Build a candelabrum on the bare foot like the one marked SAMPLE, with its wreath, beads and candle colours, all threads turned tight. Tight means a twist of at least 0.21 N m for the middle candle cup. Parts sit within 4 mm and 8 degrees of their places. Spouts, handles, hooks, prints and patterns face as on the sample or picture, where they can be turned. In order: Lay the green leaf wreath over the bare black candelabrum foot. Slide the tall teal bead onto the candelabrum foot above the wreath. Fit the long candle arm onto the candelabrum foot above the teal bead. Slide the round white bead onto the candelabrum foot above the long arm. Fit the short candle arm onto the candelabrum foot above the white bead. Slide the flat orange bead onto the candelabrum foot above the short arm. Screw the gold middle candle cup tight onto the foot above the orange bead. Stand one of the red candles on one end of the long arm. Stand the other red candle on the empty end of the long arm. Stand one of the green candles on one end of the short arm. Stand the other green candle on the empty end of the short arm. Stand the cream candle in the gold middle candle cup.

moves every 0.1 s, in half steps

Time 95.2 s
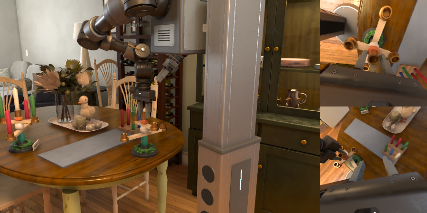C514 R496554610437577488482500598053e594502650 L481590557500600501421500562037e425496556

L502500499499376498500
L500498500499382498500
L499500498500420500500e499504498
hold
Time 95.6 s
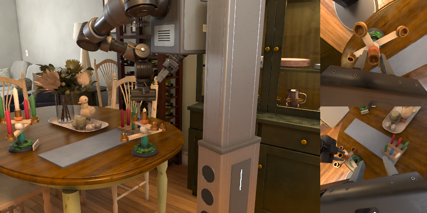C514 R496554610437577488482500598053e594502650 L481590557500600500400500501037e424498554

L500500500500492500500
hold
hold
L500500500500502500480
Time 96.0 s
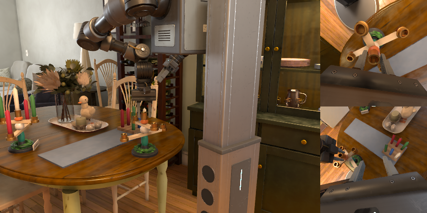C514 R496554611437577488482500598053e594502650 L481590557500600500400500499037e424498555

hold
hold
hold
hold
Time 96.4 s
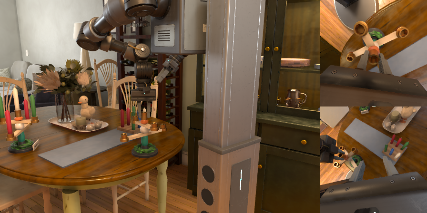C514 R496554610437577488482500598053e594502650 L481590557500600500400500500029e424497555

hold
L502500499500524500500
L502500499500568500500
L502500499500606500500
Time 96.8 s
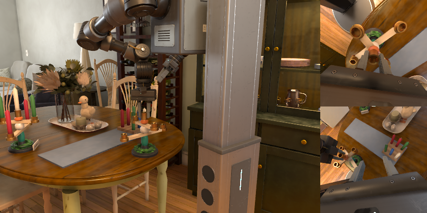C514 R496554610437577488482500598053e594502650 L481590557500600500404500527029e425497555

L502500499500622500500e502486508
L502500499500624500500
L502500499500624500500
L502500499500624500500
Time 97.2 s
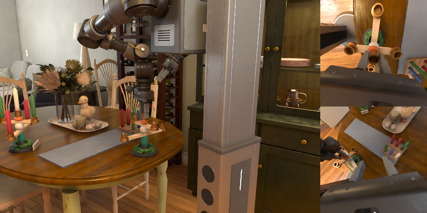C514 R496554610437577488482500598053e594502650 L481590557500600500454500589029e425495556

L502500499500624500500e506486511
L500500500500624500500
L500500500502624499500
L500500500503624501500e507486510
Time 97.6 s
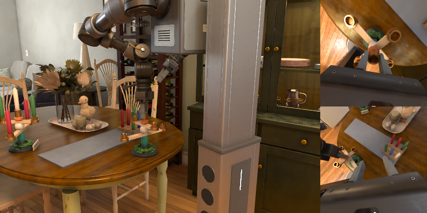C514 R496554610437577488482500598053e594502650 L481590557501600500534500594029e426493558

L500500500503624501500
L502500499502624499500
L502500499500624500500
L502500499500624500500e507488510
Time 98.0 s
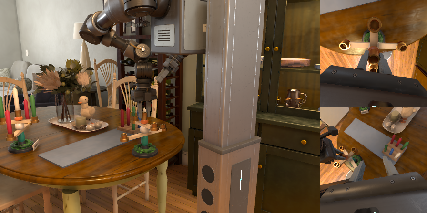C514 R496554611437577488482500598053e594502650 L481590557500600500592500539029e427490560

L502500499502624499500
L502500499502624499500
L502500499500624500500e495506496
L502500499500624500500
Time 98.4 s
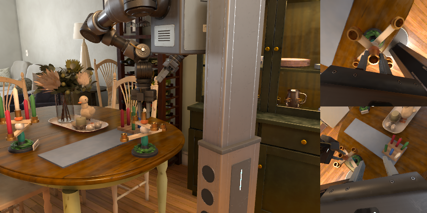C514 R496554611437577488482500598053e594502650 L481590557500600500591500459029e428489561

L502500499500624500500
L502500499500624500500
L502500499500624500500
L502500499500624500500e495508496
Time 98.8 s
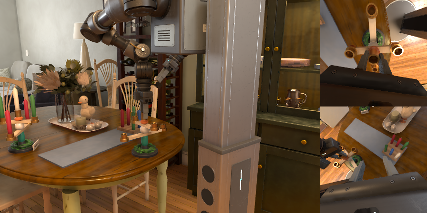C514 R496554611437577488482500598053e594502650 L481590557500600500531500405029e428488561

L502500499500624500500
L502500499500624500500
L502500499500624500500
L502500499500624500500
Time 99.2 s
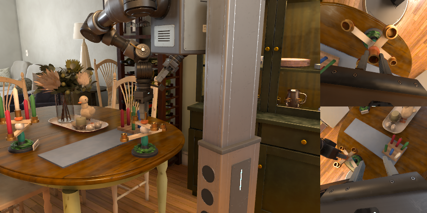C514 R496554610437577488482500598053e594502650 L481590557500600500451500413029e428488561

L502500499502624499500e509484509
L502500499502598499500
L502500499500556500500
hold
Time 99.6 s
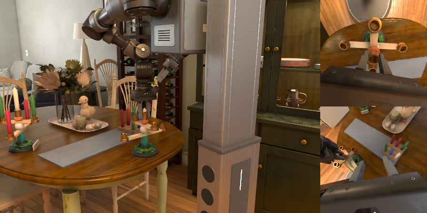C514 R496554611437577488482500598053e594502650 L481590557500600500413500451029e430486563

hold
hold
L502500499500498500510
L502500499500498500509
hold
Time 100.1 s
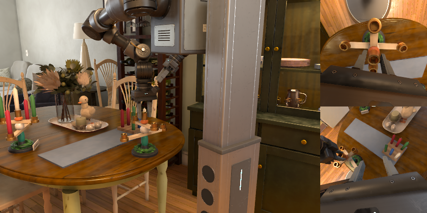C514 R496554610437577488482500598053e594502650 L481590557500600500413500452038e430486563

hold
L498500501500476500500
L498500501500432500500
L500500500500394500500
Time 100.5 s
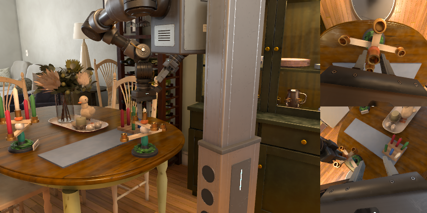C514 R496554611437577488482500598053e594502650 L481590557500600500429500430038e429487562

L499500498500378500500
L500500500500376500500
L500500500500376500500e494512492
L500500500500376500500
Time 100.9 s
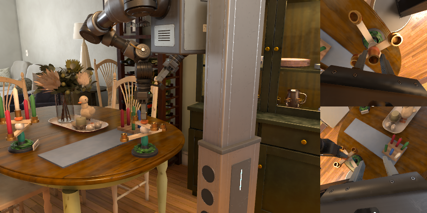C514 R496554610437577488482500598053e594502650 L481590557500600500503500400038e428490560

L499500498500376500500
L500500500500376500500
L500500500500376500500e496510493
L500500500500376500500
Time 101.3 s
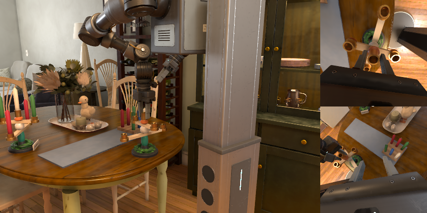C514 R496554610437577488482500598053e594502650 L481590557500600500575500434038e426492558

L500500500500376500500
L502500499500376500500
L500500500500376500500
L500500500500376500500e497510495
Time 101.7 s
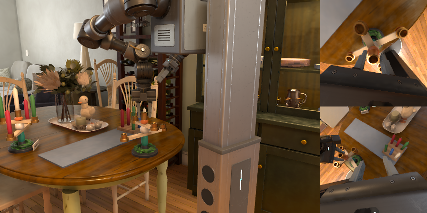C514 R496554610437577488482500598053e594502650 L481590557501600500599499511038e425495556

L500500500500376500500
L500500500500376500500
L500500500500376500500
L499500498500376500500e497510495
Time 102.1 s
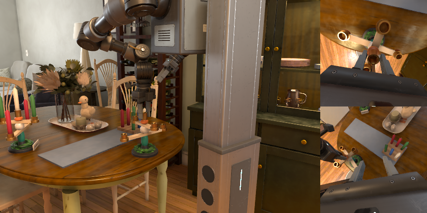C514 R496554611437577488482500598053e594502650 L481590557500600501559499581038e425498555

L499500498499378498500
L500500500499378498500e506488508
L500500500498376501500
L501498502498376501500
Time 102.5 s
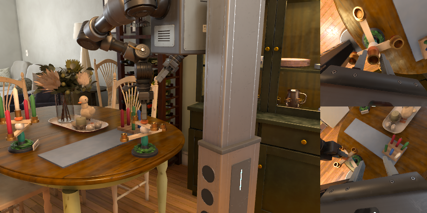C514 R496554610437577488482500598053e594502650 L481590557500600500481500598038e425497555

L502500499499374498500e499508494
L499500498500376500500
L499500498500376500500e503492505
L500500500500378500500e505488509
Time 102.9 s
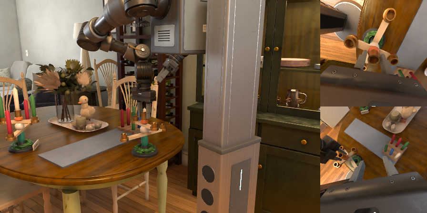C514 R496554610437577488482500598053e594502650 L481590557500600500415500553038e425498555

L501500502500378500500
L502500499499400498500
L500500500499444498500
L499500498
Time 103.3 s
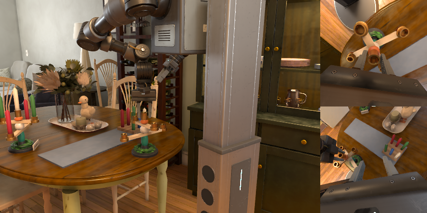C514 R496554611437577488482500598053e594502650 L481590557501600500400501500038e424498555

hold
hold
hold
hold
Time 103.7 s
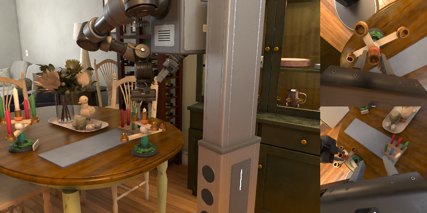C514 R496554611437577488482500598053e594502650 L481590557501600500400501500038e424498554

L500500500500500500480
hold
hold
hold
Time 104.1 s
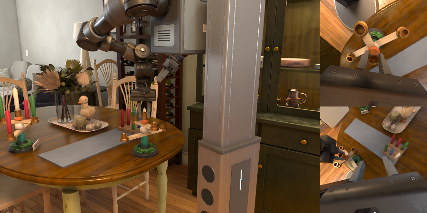C514 R496554610437577488482500598053e594502650 L481590557501600500400501500028e424498555

hold
hold
L500500500500524500500
L502502499500568500500e505490509
L502504499500606500500
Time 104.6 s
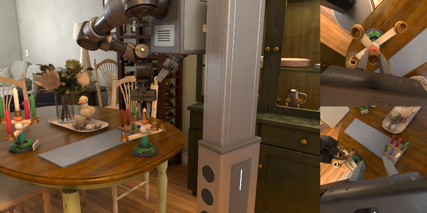C514 R496554610437577488482500598053e594502650 L481590557501600500404501527028e425497555

L502504499500622500500
L500506500500606500500
L500506500500578500500
L502508499502554499500
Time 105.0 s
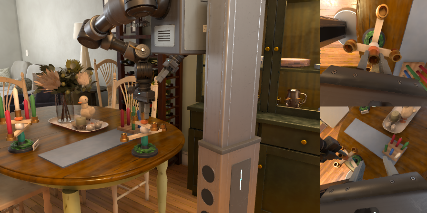C514 R496554610437577488482500598053e594503650 L481590557500600500439500579028e425495556

L502508499502544499500e505496504
L502508499500540500500e505498504
L500508500500540500500e506500503
L500508500500556500500e503502501
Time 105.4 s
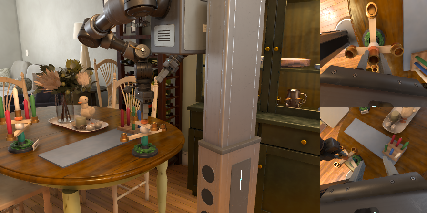C514 R496554610437577488482500598053e594503650 L481590557501600500463500593028e426494557

L502510499500588500500e505496506
L502510499500612500500e509494509
L502510499502622499500e509492509
L502510499502624499500
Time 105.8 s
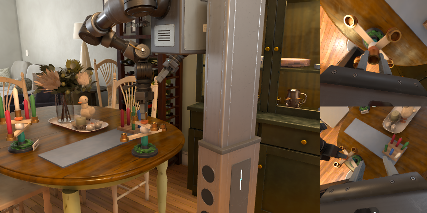C514 R496554610437577488482500598053e594503650 L481590557500600500534500594028e427491559

L502510499502624499500
L500510500502624499500
L502510499502624499500
L502510499502624499500e500512496
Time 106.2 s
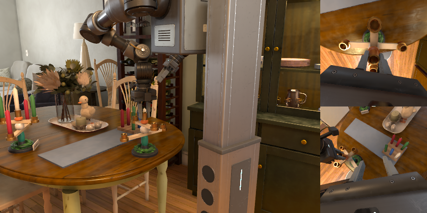C514 R496554610437577488482500598053e594502650 L481590557500600500592500539028e428489560

L502510499502624499500e499516494
L502510499502624499500e502508499
L502510499502624499500
L502510499502624499500e497510495
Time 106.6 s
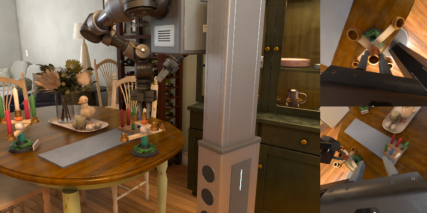C514 R496554610437577488482500598053e594503650 L481590557500600500591500459028e428489561

L502510499500624500500e495520491
L502510499500624500500e498512496
L502510499500624500500e505500504
L502510499502624499500e507496505
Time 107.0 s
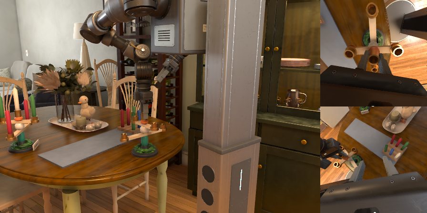C514 R496554610437577488482500598053e594502650 L481590557500600500532500405028e428489560

L502510499502622499500e496514493
L502510499502624499500e495518491
L502510499500626500500
L500500500500476500500e501498502
